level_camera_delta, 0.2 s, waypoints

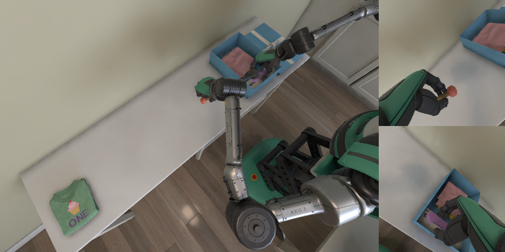R 315 633 469, 16 97 -18, -65 24 72, 26, tips 15 27 124, 24 68 125, 6 69 125, -10 43 56, -22 42 51. L 84 596 334, 5 100 -7, 50 -8 -86, 7, tips 15 -37 124, 23 -58 125, 6 -59 125, -10 -43 56, -22 -42 51. Base. Camera 759, 1 94 34, 100 -1 0

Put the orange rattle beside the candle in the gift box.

R501512500500499499485t500508499i500497499m500496499r500499501l501500501 L500500500500500500493t501492497i500505498m500503499r500500500l501501501 B500500500
